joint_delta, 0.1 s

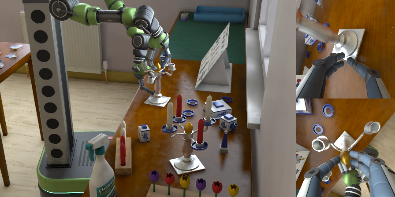R joints 18 -16 109 28 -64 133, 403 -277 903, -1 0 -100, -92 -40 1, 23, tips 0 -21 145, 12 18 146, -12 19 146. L joints -52 19 37 25 -48 10, 389 -222 755, 47 -54 -70, -78 13 -62, 4, tips 0 11 145, 12 -10 146, -12 -10 146. Torso joints 778. Base. Camera 291 -1853 1578, 4 88 -47, 100 -5 0

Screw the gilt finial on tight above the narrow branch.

R539553455610285188502t500500500i500501500m500502500 L500507479503508496517t500518505i500500500m500500501 B500500500
